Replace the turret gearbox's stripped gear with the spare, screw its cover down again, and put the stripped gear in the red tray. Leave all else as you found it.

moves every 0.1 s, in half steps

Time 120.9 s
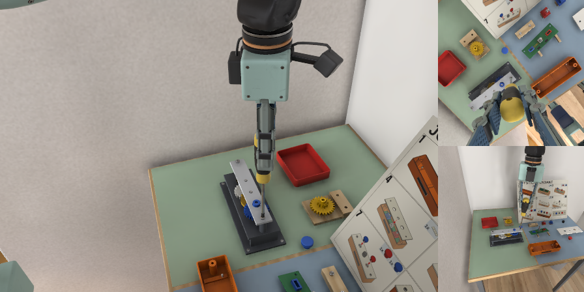C540 R513601365500600500484500401031e450512307

R500498500
R498490499500508500500
R497490497500546500500
R495494496500586500500
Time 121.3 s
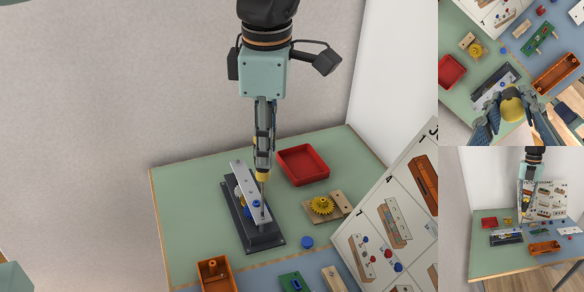C540 R512600365500600500470500405031e448511308

R495500496500606500500
R494500498500608500500
R494498498500608500500
R494500498500610500500
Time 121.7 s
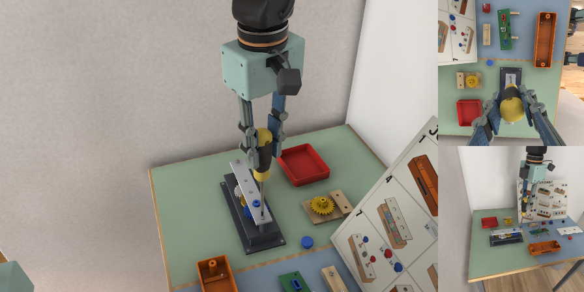C540 R511600364500600500410500457031e445510310

R493500502500610500500
R495500502499608502500
R496500505501608503500
R496500505500610500500
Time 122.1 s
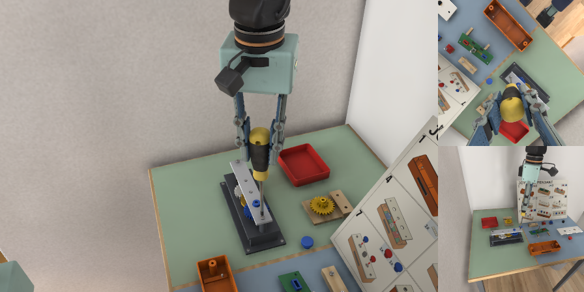C540 R510600365499600500407500537031e442509313

R496498505500610500500
R496500505500608500500
R500500506502610501500
R500500506500610500500
